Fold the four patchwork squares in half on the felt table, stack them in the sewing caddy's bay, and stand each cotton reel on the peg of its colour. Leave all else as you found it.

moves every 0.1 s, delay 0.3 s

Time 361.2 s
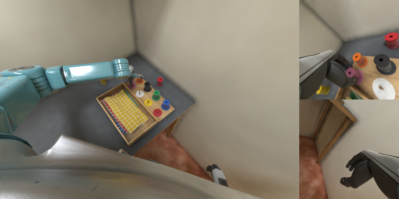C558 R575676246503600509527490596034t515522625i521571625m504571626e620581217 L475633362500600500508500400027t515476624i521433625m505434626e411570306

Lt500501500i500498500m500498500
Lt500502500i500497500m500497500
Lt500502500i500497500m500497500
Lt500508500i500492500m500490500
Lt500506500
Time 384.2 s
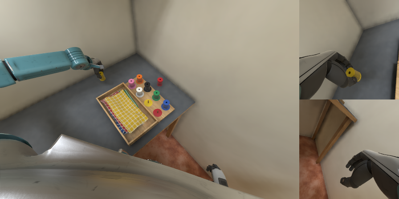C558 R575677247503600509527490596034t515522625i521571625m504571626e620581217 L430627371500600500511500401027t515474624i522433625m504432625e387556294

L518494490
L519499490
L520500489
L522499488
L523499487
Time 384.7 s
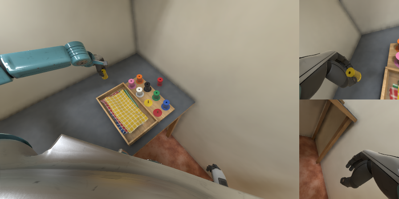C558 R575677247503600509527490596034t515522625i521571625m504571626e620581217 L438620367500600500511500401027t515474624i522433625m504432625e387554294

L524499486
L525500486
L526500485500501500500
L526500485e512505510
L527499485
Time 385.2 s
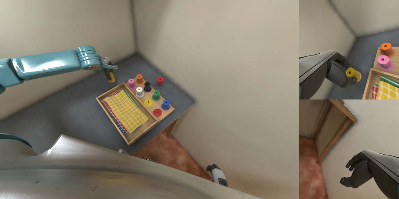C558 R575677247503600509527490596034t515522625i521571625m504571626e620581217 L449619360500600500511500401027t515474624i522433625m504432625e390557296

L528499485
L528499484
L527500484500501500500
L527500484
L527500485
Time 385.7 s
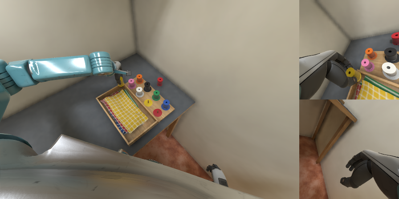C558 R575676246503600509527490596034t515522625i521571625m504571626e620581217 L462619353500600500510500400027t515474624i522433625m504432625e396561301

L528500485
L528500485499501500500e523507510
L526500485
L525499485
L525500485
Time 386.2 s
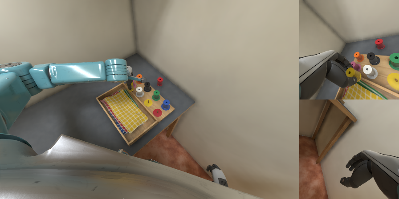C558 R575676246503600509527490596034t515522625i521571625m504571626e620581217 L478619344500600500509500400027t515474624i522433625m504432625e406567306

L525500486
L523501488
L520501489
L516505491
L513508492
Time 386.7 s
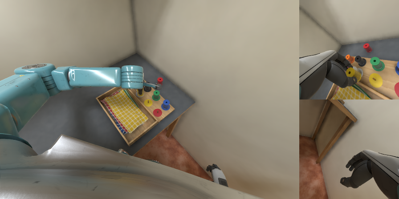C558 R575677247503600509527490596034t515522625i521571625m504571626e620581217 L490619338500600500508500400027t515474624i522433625m504432625e418571309

L511510494e511504501
L508508495
L505505497
L503504498
hold
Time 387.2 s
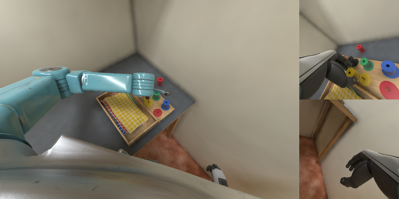C558 R575677247503600509527490596034t515522625i521571625m504571626e620581217 L498622333500600499508499400027t515474624i522433625m504432625e426575310

hold
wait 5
Lt502490498i499507499m501504499
L500501500
L501502500
L501503499
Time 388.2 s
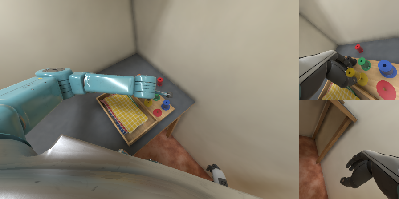C558 R575677247503600509527490596034t515522625i521571625m504571626e620581217 L500623332500600500508500400027t515474624i522433625m504432625e428575310

L500504499
L500505500
L500505501
L500505500
L500506500
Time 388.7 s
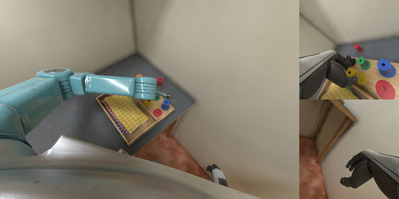C558 R575677247503600509527490596034t515522625i521571625m504571626e620581217 L500625332500600500508500400027t516474624i521432626m504433625e428576310

L500507500
L500507500
L500507500
L500508500
L500508500
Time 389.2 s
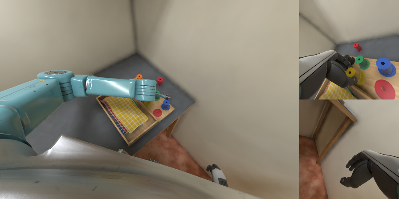C558 R575677247503600509527490596034t515522625i521571625m504571626e620581217 L500628332500600500508500400027t516474624i521432626m504433625e428577309

L500507500
L500506500
L500505500
L500503500
Lt500490498i499507498m500503499
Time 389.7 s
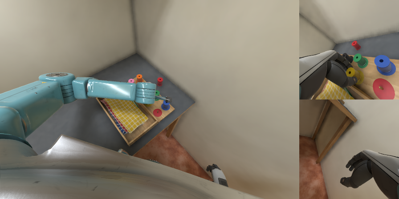C558 R575677247503600509527490596034t515522625i521571625m504571626e620581217 L500632332500600500508500400027t516474624i521432626m504433625e428579308

hold
L500500500
hold
Lt500492498i500505498m500502499
Lt500497500i500502500m500501500
